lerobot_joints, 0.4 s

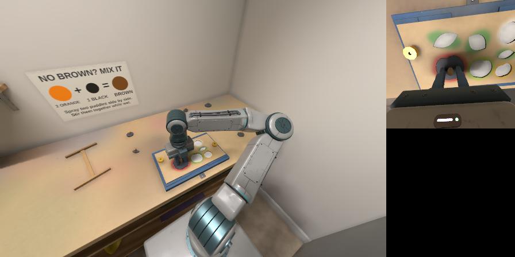R joints 80 67 121 138 -52 92 -111, 323 -30 39, -1 0 -100, -6 -100 0, 26. Torso joints 313. Base. Head -31 40. Camera -4 106 533, 65 -40 -65, -52 -85 0
{"j1.pos": 80.2, "j2.pos": 67.4, "j3.pos": 121.4, "j4.pos": 138.1, "j5.pos": -51.7, "j6.pos": 92.4, "j7.pos": -111.5, "grip.pos": 24, "t1.pos": 312.9, "forward.pos": 0.0, "left.pos": 0.0, "turn_left.pos": 0.0, "pan.pos": -31.4, "tilt.pos": 40.5}

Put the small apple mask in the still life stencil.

{"j1.pos": 90.4, "j2.pos": 64.6, "j3.pos": 124.2, "j4.pos": 133.0, "j5.pos": -48.6, "j6.pos": 94.9, "j7.pos": -102.5, "grip.pos": 24, "t1.pos": 312.8, "forward.pos": 0.0, "left.pos": 0.0, "turn_left.pos": 0.0, "pan.pos": -31.4, "tilt.pos": 40.5}
